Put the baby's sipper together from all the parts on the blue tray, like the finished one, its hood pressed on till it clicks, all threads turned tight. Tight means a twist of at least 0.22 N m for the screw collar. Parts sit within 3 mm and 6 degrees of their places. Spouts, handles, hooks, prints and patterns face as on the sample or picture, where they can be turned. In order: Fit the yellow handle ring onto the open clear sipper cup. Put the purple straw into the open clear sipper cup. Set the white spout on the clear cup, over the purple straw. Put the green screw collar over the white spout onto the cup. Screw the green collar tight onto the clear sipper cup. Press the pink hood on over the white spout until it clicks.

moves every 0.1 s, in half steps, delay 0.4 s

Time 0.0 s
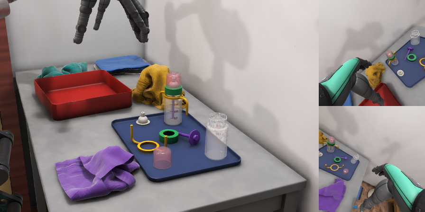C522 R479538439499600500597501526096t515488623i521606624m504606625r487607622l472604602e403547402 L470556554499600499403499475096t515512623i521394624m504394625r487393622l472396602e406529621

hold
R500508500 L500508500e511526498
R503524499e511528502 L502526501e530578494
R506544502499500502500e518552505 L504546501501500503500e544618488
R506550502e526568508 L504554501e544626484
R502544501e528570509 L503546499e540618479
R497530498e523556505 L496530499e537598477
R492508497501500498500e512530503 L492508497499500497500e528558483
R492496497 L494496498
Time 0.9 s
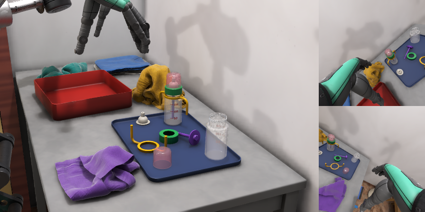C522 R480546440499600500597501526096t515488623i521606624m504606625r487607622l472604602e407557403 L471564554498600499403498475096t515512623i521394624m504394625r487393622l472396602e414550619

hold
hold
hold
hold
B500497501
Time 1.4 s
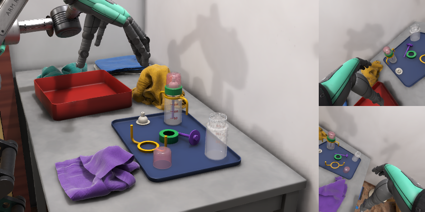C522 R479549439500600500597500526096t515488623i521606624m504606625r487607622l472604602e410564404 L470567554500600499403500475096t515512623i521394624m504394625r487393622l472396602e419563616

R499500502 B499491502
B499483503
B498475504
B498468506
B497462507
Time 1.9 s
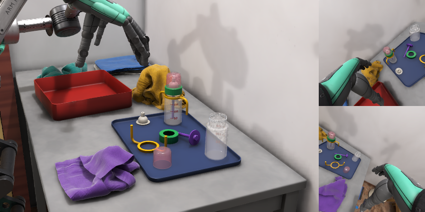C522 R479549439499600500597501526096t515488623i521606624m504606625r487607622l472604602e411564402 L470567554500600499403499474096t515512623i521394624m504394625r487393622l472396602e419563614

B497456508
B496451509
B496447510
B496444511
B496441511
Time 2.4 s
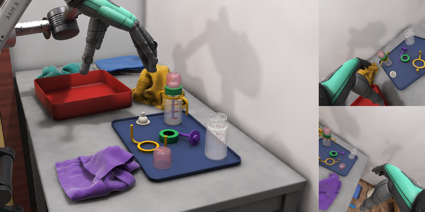C522 R484549425499600500596501528096t515488623i521606624m504606625r487607622l472604602e416564387 L473567539500600499404499472096t515512623i521394624m504394625r487393622l472396602e421563599

B496440511
B496440511
B496442511
L499500502 B496444511
B496447510
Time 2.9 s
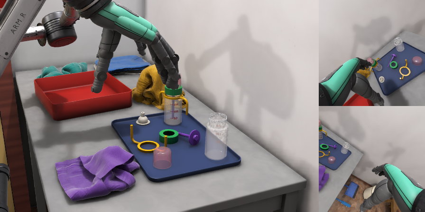C522 R494549400499600500595501532096t515488623i521606624m504606625r487607622l472604602e427564360 L478567514500600499405499469096t515512623i521394624m504394625r487393622l472396602e423563573

B496450509
B497455508
B497461507
B498468506
B498475505
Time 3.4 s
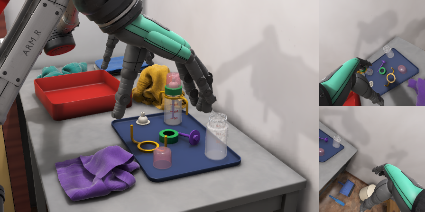C522 R504549377499600500594501535096t515488623i521606624m504606625r487607622l472604602e439564335 L484567491500600499406499465096t515512623i521394624m504394625r487393622l472396602e427563547

B499482503
B499490502
hold
hold
hold
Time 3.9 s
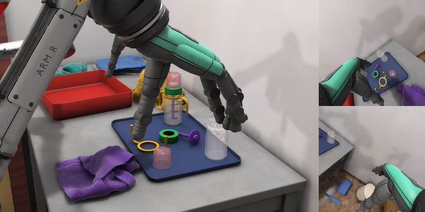C522 R510549365499600500593501537096t515488623i521606624m504606625r487607622l472604602e446564321 L487567478500600499407499463096t515512623i521394624m504394625r487393622l472396602e429563533

hold
hold
hold
hold
hold
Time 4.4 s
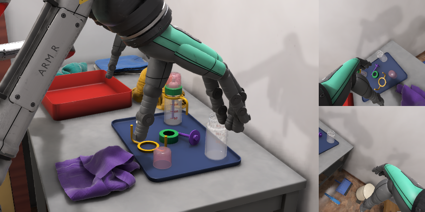C522 R510549365499600500593501537096t515488623i521606624m504606625r487607622l472604602e446564321 L487567478500600499407499463096t515512623i521394624m504394625r487393622l472396602e429563532

hold
Li501500500r500507501l500501501
Li502500500m501500500r500533498l502518507
Li502500500m502500500r501561474l505549500
Lr502553453l507562474
Lr500528451l504541454
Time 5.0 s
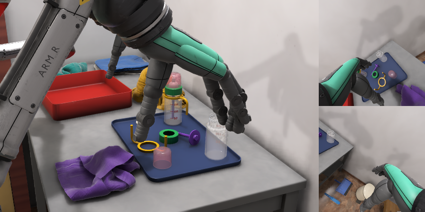C522 R510549365499600500593501537096t515488623i521606624m504606625r487607622l472604602e446564321 L487567478500600499407499463096t515512623i521394624m504394625r487393622l472396602e429563532

Lr501506475l501514462
Ll500500481
Lr501500498l501500497
Ll501500498
Ri501500500r500494501l500499500 Lr500500498l501500498
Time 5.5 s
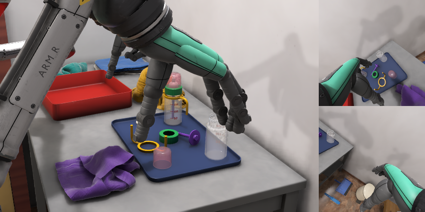C522 R510549365499600500593501537096t515488623i521606624m504606625r487607622l472604602e446564321 L487567478500600499407499463096t515512623i523394624m506394625r489460573l478462571e429563532

Ri502500500m501500500r500467498l502482507 Lr500500498
Rm502500500r502439474l505451500 Lr500500498l500500499
Rm502500500r502446453l507438474 Lr500500498
Ri501500500r504472453l505458452
Rl503486463
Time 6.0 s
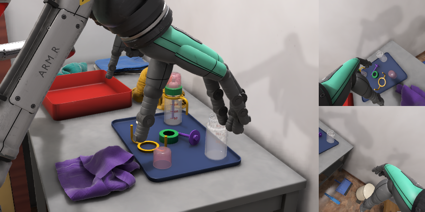C522 R510549365499600500593501537096t515488623i522605624m504606625r487594623l472599605e446564321 L487567478500600499407499463096t515512623i523394624m506394625r490460568l479461560e429563532

Rr500499492l500502483
Rr500500498l500501496
R497500505503500502500r500501496l501500496 L502508504500502500500t500495501i501508501m500505500
R491502513507500507500 L504524512500508500500t500490501i501514501m500511500e482502524
R483504525513500513500r500500498 L509546523500514500500t500489501i500512500m500512500e465500542
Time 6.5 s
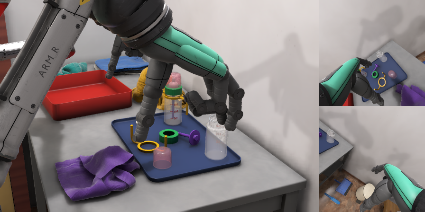C522 R510549365499600500593501537096t515488623i524605624m506606625r490540570l478539563e446564321 L487567478500600499407499463096t515512623i523394624m506394625r490460566l479461560e429563532

R476504537518500519500r500500499 L512564532500518500500t500494500i500504500m500510500e454506551
R472504542522500524500 L515578539500522500500t500495500i500502500e452528547
R473506544524500525500 L516584542500524500500t500492501i500505501r500500499l500499499e452544543
R473508544526500527500 L517586540500524500500t500498500i500501500r499500500e455552535
R472510546526500527500 L516586537500524500500t500499500r499500500e458558527
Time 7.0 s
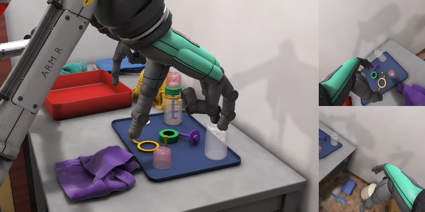C522 R507550370491599509592505538096t515488623i524605624m506606625r490540567l479539559e446563321 L489576482499600500404499471078t515501624i524408625m506407625r490460566l479461560e423564539

R470508545525500524500 L516586537498524499500r500500501
R470508545525502524500 L515586536498524499500
R470508545524500525500 L511582531500520500500
R472510546524500525500 L507570519500516500500
R473510540523500523500 L503552509500510500500r500500499
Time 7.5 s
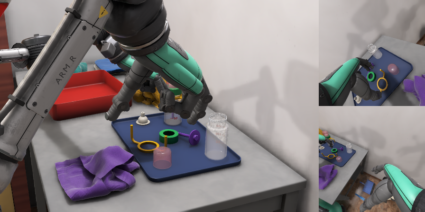C522 R499552382469590530590518540096t515488623i524605624m506606625r490540566l479539559e447565321 L493598492499600499400499493073t515497625i524409625m506409625r490460566l479460559e412577548

R477508535520500520500 L501530503
R483504525516500515500 L500512500
R490502515509500508500
R496502507
hold
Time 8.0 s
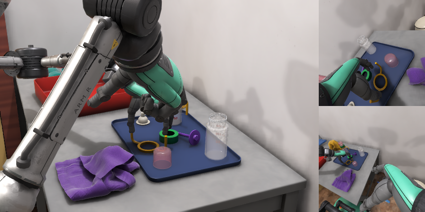C522 R491554394452574547585528544096t515488623i524605624m506606625r490540566l479539559e450574324 L495614496499600499400499506073t515497625i524409625m506409625r490460566l479460559e406584550

hold
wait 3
L499518502501502498500t500498500i500501500m500501500
L497536501t500490500i500505500m500505499r500499499l500500499
L497544501t500497500i500502500m500502500r500499500l500501500
L500536500t500488500i499507500m500507500r500500498l500500499
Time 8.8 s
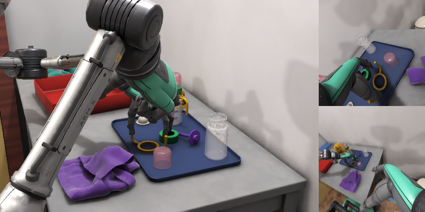C522 R490554397449570550584529546096t515488623i524605624m506606625r490540566l479539559e450576324 L495615496499600499400499505073t515497625i524409625m506409625r490460566l479460559e406584550

L500526500t500504500i500499500m500499501r500500501l501500501
L500514500
Lt500508500
hold
Lm501498500
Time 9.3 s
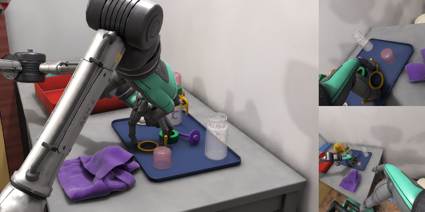C522 R490554397449570550584529546096t515488623i524605624m506606625r490540566l479539559e450576324 L495623496500600500400500506058t515487625i523415625m506415625r490460565l478461558e404587550

L500502500m501498500
Lm501497500
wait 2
Rt500505501i500491501m500494500 Lt500497500i500505500m500505500
Rt500511501i500486501m500489500
Rt500511501i500488500m500488500 Li500505500
Rt500506500i500496500m500495500 Lt500497500i500505500m500505500
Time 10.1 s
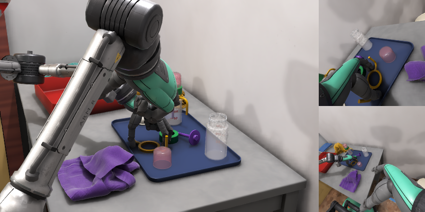C522 R490554396449570550584529546096t515488623i524605624m506606625r490540566l479539559e450576324 L495624496500600500400500506069t515495625i524412625m507412625r490459566l479461560e404588550

Rt500505500i500499500m500495500 Lt500497500i500505500m500505500
Rt500504500i500498500m500498500r500500499 Lt500497500i500505500m500505500
Rt500508501i500495500m500496500r500500497l500501498 Lt500496500i500505500m500505500
Rt500502500i500499500m500499500r500500499l500500501 Li500505500m500505500
Rt500499500i500501500m500499500r500500501l500500501 Lt500501500i500505500m499500500
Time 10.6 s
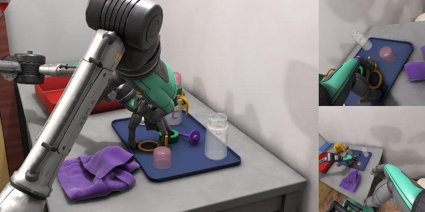C522 R490554396449570550584529546078t515500624i524592625m506594625r490540566l479539559e450576324 L495624496500600500400500506059t515493625i524419625m507419625r490459566l479461560e404588550

Li500502500m500499500
Lt500495500m500502500r500500499
Ri500501500 Lt500490499i499503499m500504499r500500497l500500497
R502502511505500503500 L497492501498500499500e498490503
R510506533510500507500 L497474501498500496500i499505499m500505499r500500497
R518512555515498510500 L499454502491502489500r500500497l500500498
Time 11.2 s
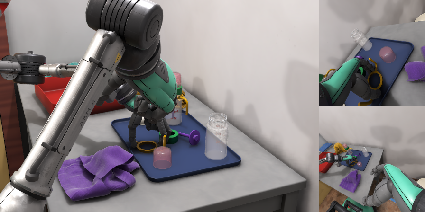C522 R490554396449570550584529546072t515503625i524590625m506591625r490540566l479539560e450576324 L495624496500600500400500506056t515493625i524423626m506422625r490459566l479461560e404588550

R523516573523498513500 L498448503484504480500i500504500r500500497l501499498
R527518585526500515500e522512517 L498448506479504474500r500500497l501499498
R529520591528500516500 L499448504477506470500t501492500r500500497l500499498
R530520592528498516500 L501448503477506470500
R531522595529498517500 L501450503477506470500
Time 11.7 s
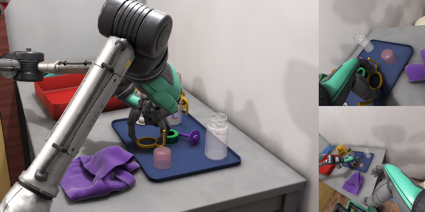C522 R492556405445563554582530549073t515503625i524591625m506591625r490540566l479539560e451575325 L495618496505600495400506507053t515491624i523423625m506423625r490460562l479461556e400585552

R531520595529500517500 L502450504477506470500r500499499l500499499
R530520596529500514500 L502452504477506470500
R530520596529500514500 L502452504477504470500
R530522596529500517500 L502452504476504472500r499499499
R531522595529500517500 L503450502476506472500
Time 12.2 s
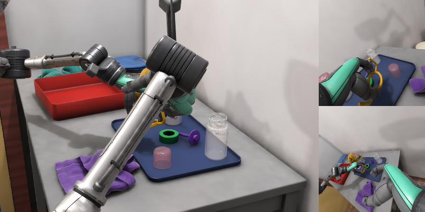C522 R499560426437543565577529556073t515503625i524591625m506591625r490540566l479539560e460583333 L496605496528593477405530508053t515491624i524423625m506423625r490460559l479459553e390585556

R531522595528500516500 L503450502477506470500
R527522597528498516500 L505454503477506470500
R526520599528498516500 L505454503477506470500
R522518596528500516500 L506452502477504470500
R517516593528500516500 L506452502477504470500
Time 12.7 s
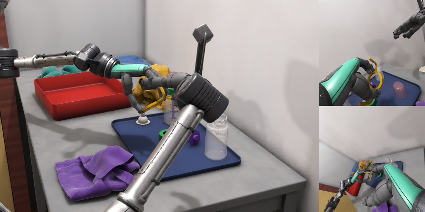C522 R507565454431513571572524565073t515503625i524591625m506591625r490540566l479539560e469599356 L498590496551574455418557502053t515491624i524423625m506423625r490458557l478458552e380586558

R507512584524500514500 L506454499477506470500
R496506572518500512500 L506454502477506470500
R488502550512502508500 L506458502479504474500
R488498526 L504464501481504478500
L503474499487504484500e511522491
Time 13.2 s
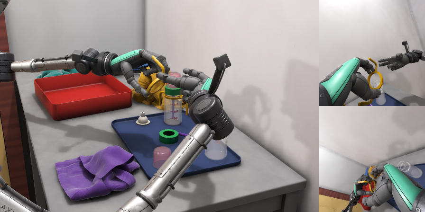C522 R512569479430486570567518572073t515503625i524591625m506591625r490540566l479539560e470608378 L500577497565547440436577491053t515491624i524423625m506423625r490458557l478458552e378590557

R497498501500500500500 L501486498492502490500e509516494
L501496498
hold
hold
R500498500
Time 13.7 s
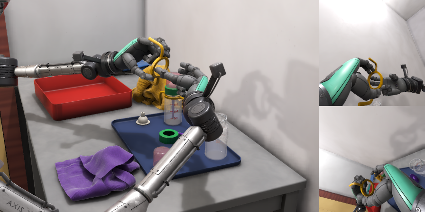C522 R510569488431478569567515573073t515503625i524591625m506591625r490540566l479539560e469611383 L501567496569523432452585480053t515491624i524423625m506423625r490458557l478458552e381594555

hold
hold
L500498500
hold
hold
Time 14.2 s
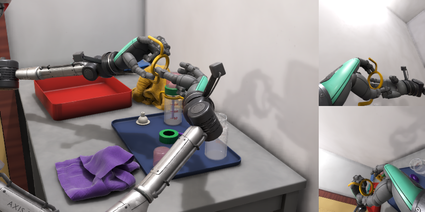C522 R510569488431478569567516573073t515503625i524591625m506591625r490540566l479539560e469610384 L501567496570522432453586480053t515491624i524423625m506423625r490458557l478458552e381594555

hold
R487504513501500498500t500502500i500498500m500498500e498500499
R476506525499500497500t500503500r500500499
R471502529499500497500t500501500r500499500
R475496524t500503500i500498500m500498500r500500499
R482494517t499500500i500499500m500499500r500500501
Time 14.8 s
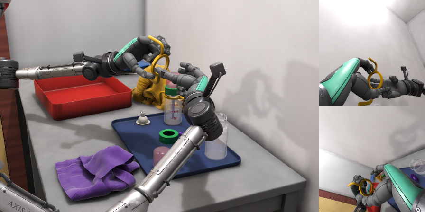C522 R510569488431478569567515573073t515503625i524590625m506591625r490540566l479539560e469610384 L501567496570522432453586480053t515491624i524423625m506423625r490458557l478458552e381594555

R491494511t500499500i500501500
Rt500499500i500501500
hold
R498500499
hold
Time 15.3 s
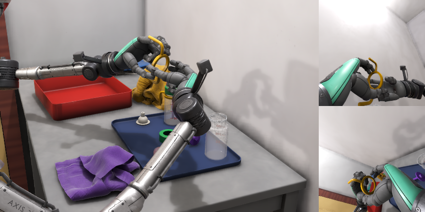C522 R504569494430479569567514573067t515506625i524588625m506588625r490540566l479539560e469611385 L501567496570522432453586480053t515491624i524423625m506423625r490458557l478458552e381594555

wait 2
Rt500504500i500495500m500495500
hold
Rt500504500i500495500m500495500
Rt500504500i500495500m500495500
Rt500504500i500495500m500495500
Rt500504500i501500500m500495500
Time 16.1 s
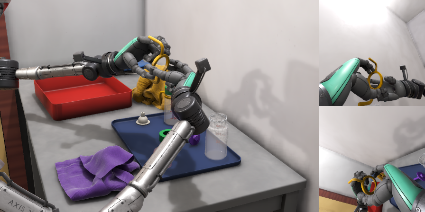C522 R504569494430479569567514573064t515507625i524586625m506586625r490540567l479539560e469611385 L501567496570522432453586480053t515491624i524423625m506423625r490458557l478458552e381594555

Rt500499500i500501500m501500500
Rt500503500i500498500m500498500r500500499 Lt499492500
Rt500508500i499495500m500496499r500500497l500500497
Rm500495499l501500497
Rt500508499i499494500m500494499r500500497
Rr500500497l501501497
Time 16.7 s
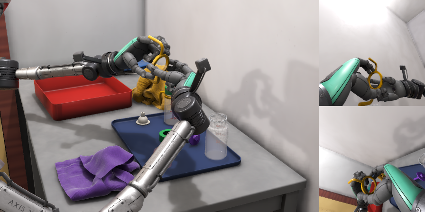C522 R504569494430479569567514573056t515511625i524582625m506581626r490540566l479539560e469611385 L501567496570522432453586480053t516491624i524423625m506423625r490458557l478458552e381594555

Rr500500497
Rt501508499r500500497l500500498
Ri500495499r500500497l500500498
Lt500496500i500502500m500502500
Rr500501498l500501498 Lt500501500i500501500m500501500
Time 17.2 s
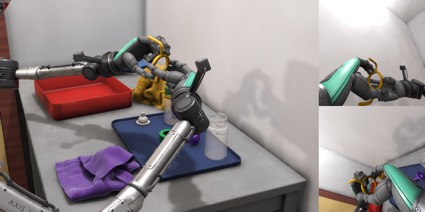C522 R504569494430479569567515573053t515512624i523581626m506580626r490540561l479540555e469611385 L501567496570522432453586480053t515491624i524423625m507423625r490458557l478458552e381594555

Li500499500m500499500
Lt500502500i500498500m500498500
Rr500501498l500501499 Lt500502500i500497500m500497500
Lt500503500i500497500m500497500
R508502491498500499500 Lt500507500i500489500m500489500r500501502l500501502
R523506477497502498500r499502499 Lt499505500i500489500m500489500r500501504l501503503
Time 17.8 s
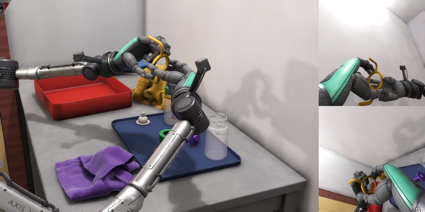C522 R504569494430479569567514573053t515512624i524581625m506580626r490541558l479541552e469611385 L501567496570522432453586480055t516493624i524422625m507422625r490458557l478458552e381594555

R528508468489504495500 L496498502t499502500l501502503
R525508469479506488500 L490496508t500499500l500500502
R516506472471508486500 L483494515t500498500r500500502l500500502
R508510474468508483500 L477494523r500500502
R502514475468508483500 L475494531506502502500r500500502l500500502
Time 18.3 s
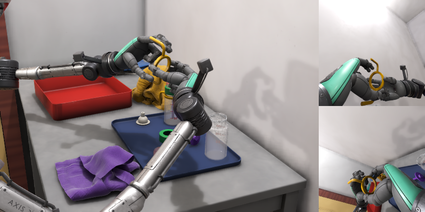C522 R507570491431481570568515572053t515512624i524580625m506579626r490542556l478542551e470610383 L501567497570522432453586480073t515499625i524411626m507411625r490459560l478460555e381594555

R501516477468510483500 L475498538512502503500i499500500r500500502
R503516481468510483500 L476504544516504506500r500500502l501500502
R510518485466508482500 L481512547517504507500r500500502l501500501
R518516491466508482500 L486516551520504506500
R524512497468508483500 L490520551520504506500l500500501
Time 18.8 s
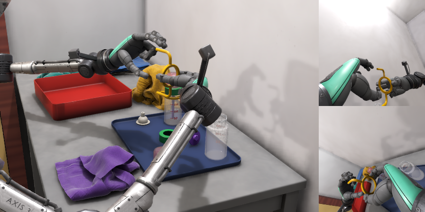C522 R511574485435509576575523561053t515512624i524580625m506579626r490543556l478542551e474601372 L496566502569525432452586482073t515497625i524409625m507409625r490459563l478460558e373583559

R526510500468510483500 L493522550520504506500
R527506503468510483500 L494524549521504509500
R528506504468508483500 L496524543519504508500
R527504506467508485500 L497520537517504507500
R529504507465510484500e517452528 L499516531514502504500
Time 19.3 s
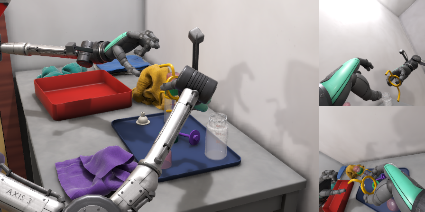C522 R515580481445541573584527547053t515512624i524580625m506579626r490543556l478542551e479591370 L492570515565539435447585498073t515497625i523409625m507409625r490459566l478461560e367571561

R528502509466510482500e515452532 L499512523511502505500
R528504509469510482500e513456535 L499510516508502503500
R528504509468508483500 L499504509
R528506509468510483500 L499502504502500501500
R527506510466510482500 L499500502
